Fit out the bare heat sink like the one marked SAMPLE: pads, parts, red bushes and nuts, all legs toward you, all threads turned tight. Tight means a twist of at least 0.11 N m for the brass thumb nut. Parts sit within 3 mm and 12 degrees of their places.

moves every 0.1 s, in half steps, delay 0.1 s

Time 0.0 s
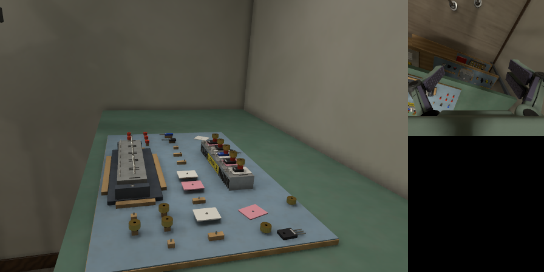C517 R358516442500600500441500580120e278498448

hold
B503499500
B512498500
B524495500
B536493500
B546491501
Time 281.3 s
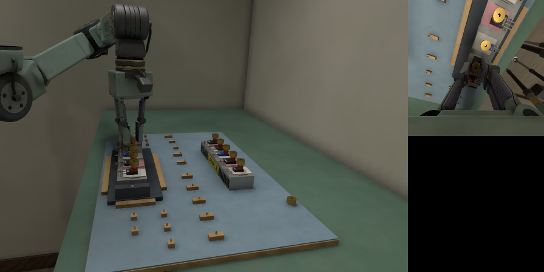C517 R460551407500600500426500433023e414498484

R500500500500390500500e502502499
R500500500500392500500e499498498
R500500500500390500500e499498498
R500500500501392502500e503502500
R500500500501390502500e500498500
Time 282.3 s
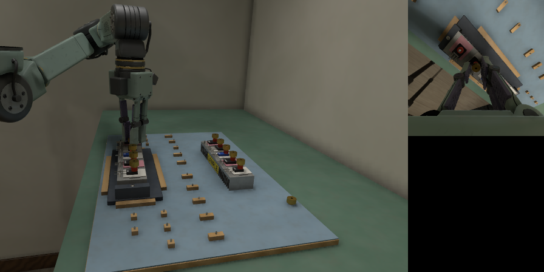C517 R461551407500600500592500460023e413497484

R500500500500482500500
R500500500500562500500e526546510
R500500500500604500500
R502500499500612500500
R502500499500614500500e517530505
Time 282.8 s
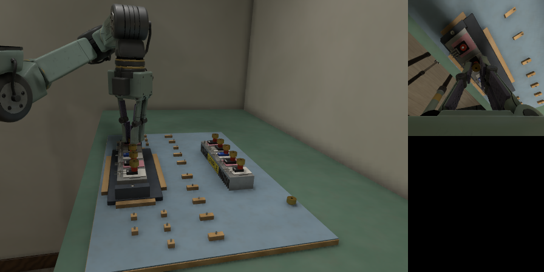C517 R460551407500600500591500458016e417503485

R502500499498612501493e503504500
R500500500498612501500e497498500
R500500500500612500500e498498501
R500500500499612498500e497498500
R500500500497610500500e503510500
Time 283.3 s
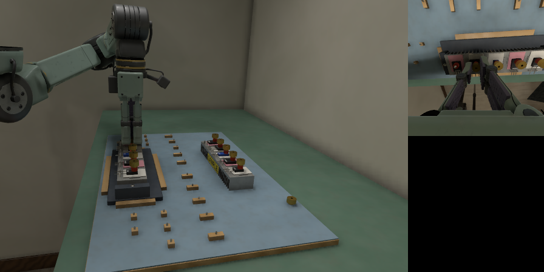C517 R460551407500600501510501400016e419507486

R500500500498610501500e502502499
R500500500500610500500e496494501
R500500500500612500504e500500500
R500500500500612500500e500500500
R500500500500612500500e503504500
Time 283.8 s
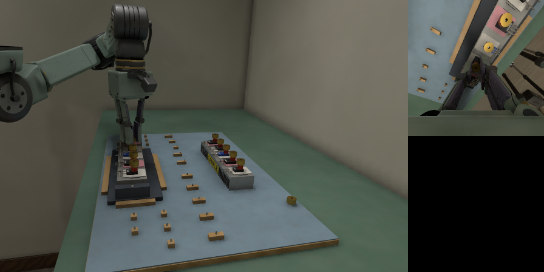C517 R461551407500600500421500439016e419507486

R500500500500610500500e503504500
R500500500500612500500e497494500
R500500500500610500500e500500500
R500500500500612500500e500502500
R500500500498610501500e500500500
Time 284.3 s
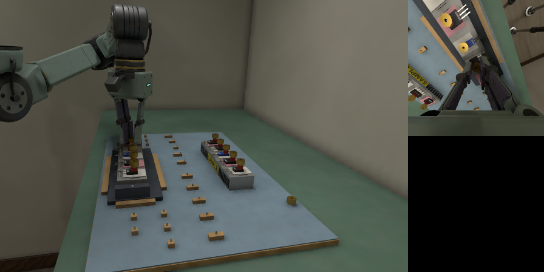C517 R461551407500600500407500536016e419507486

R500500500498612501500e499496498
R500500500500610500500e500498500
R501500502500612500500e500500500
R501500502500612500500e503508503
R501500502500612500500e502500499
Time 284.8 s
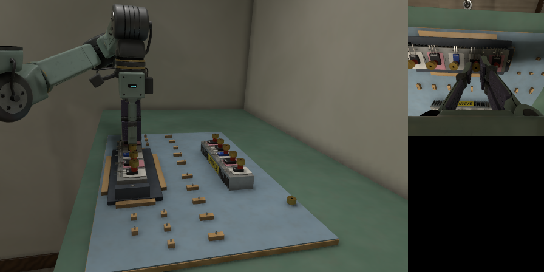C517 R460551407500600500481500598016e419507486

R501500502499610498500e506514501
R501500502499612498500
R501500502500604500500
R501500502500568500500
hold
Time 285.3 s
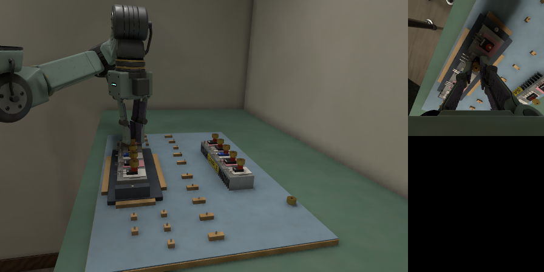C517 R460551407500600500573500569016e423514486

hold
hold
R501500502500500500510
R501500502500500500507
R501500502500498500500
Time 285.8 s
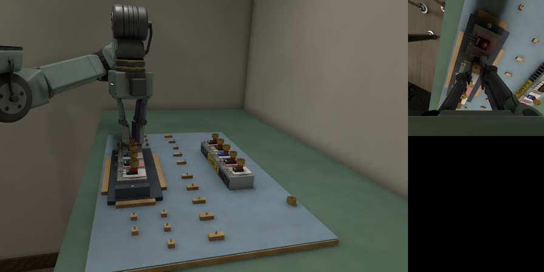C517 R460551407500600500580500560017e424516486

hold
R500500500500474500500
R500500500500432500500
R499500498500402500500e469442500
R499500498500392500500
